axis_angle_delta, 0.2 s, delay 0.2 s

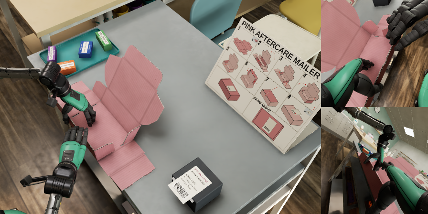R 463 -100 888, 28 31 -91, 52 74 42, 96, tips 15 -37 107, 21 130 107, 4 130 108, -13 131 104, -31 125 83. L 535 53 857, -31 10 -95, -80 51 32, 70, tips 21 -23 125, 21 -106 124, 4 -110 124, -12 -107 122, -28 -104 102. Base. Camera 324 -758 1895, 38 50 -78, 80 -60 0

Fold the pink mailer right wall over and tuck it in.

right position: 0.1 -2.9 -1.6; rotation: 0.59 -0.75 -0.30 6.3; thumb: 0.0 0.0 0.0; index: 0.0 0.0 0.0; middle: 0.0 0.1 0.0; ring: 0.0 0.0 0.0; little: 0.0 0.0 0.0
left position: -0.1 0.3 -1.4; rotation: 0.36 0.93 0.01 3.3; gripper: 7.6; thumb: -0.1 -0.1 0.0; index: 0.0 0.0 0.0; middle: -0.1 -1.3 -0.3; ring: 0.0 0.0 0.0
base: 0.0 0.0 0.0
